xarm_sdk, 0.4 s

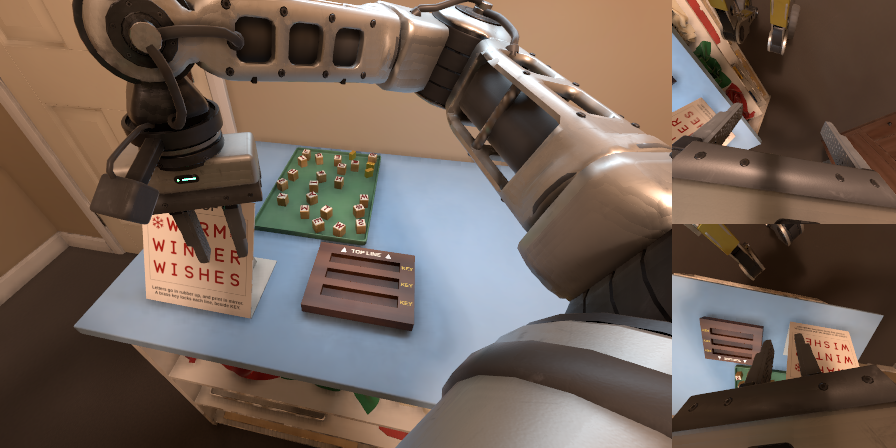R 362 -88 228, 0 0 -100, 43 90 0, 30. L 283 189 277, 0 0 -100, 0 100 0, 110. Base. Head -37 43. Camera 106 -50 473, 58 -44 -68, -61 -79 0
right.set_servo_cartesian([362.1, -87.6, 227.8, 179.8, 0.0, 154.7])
right.set_gripper_position(231)
left.set_servo_cartesian([283.3, 189.2, 277.0, -179.9, -0.1, 180.0])
left.set_gripper_position(850)
base.move(0.0, 0.0, 0.0)
head.move(-37.4, 43.0)

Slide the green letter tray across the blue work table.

right.set_servo_cartesian([402.0, -192.4, 219.1, 180.2, 0.0, 113.9])
